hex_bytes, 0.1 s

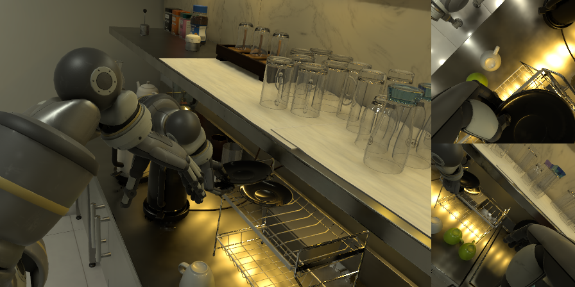R -50 298 484, 0 100 0, 90 0 44, 81, tips 13 -10 103, 18 89 104, 3 90 105, -11 90 102, -24 88 86. L 76 444 827, 84 33 42, 30 -94 14, 0, tips 15 -42 99, 17 -53 105, 3 -51 104, -11 -48 102, -23 -49 92. Camera 1628, 4 39 92, 99 -10 0

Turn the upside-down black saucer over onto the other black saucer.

80080080080080080000080080080080080080080080080080080080080080080080580F817800800800FFF800800800800800800800800800800800800800800800
